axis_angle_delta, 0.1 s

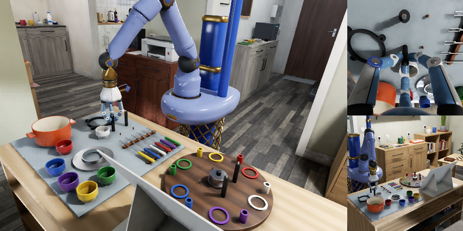R 455 -121 78, -1 -1 -100, 53 85 -1, 11, tips 0 -13 146, 11 7 146, -12 7 145. Base. Camera 997 620 531, -72 -54 -44, -62 79 6

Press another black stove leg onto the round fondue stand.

position: 0.0 0.0 0.5; gripper: 0.0; thumb: 0.0 0.7 -0.3; index: -0.8 -0.5 -0.5; middle: 0.8 -0.4 -0.4
